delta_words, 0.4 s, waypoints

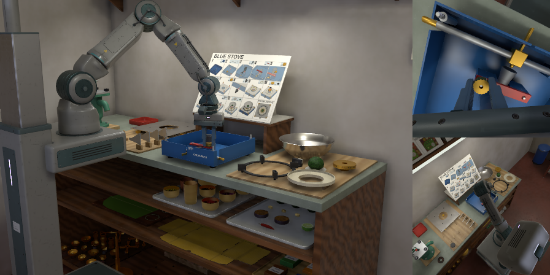R 9 436 1732, 0 100 1, -97 -1 22, 23. Base. Camera 508, 0 23 97, 100 0 0

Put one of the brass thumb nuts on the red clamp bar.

R right 1 near 2 tipnear 1 cw 38 open 15 B500500500
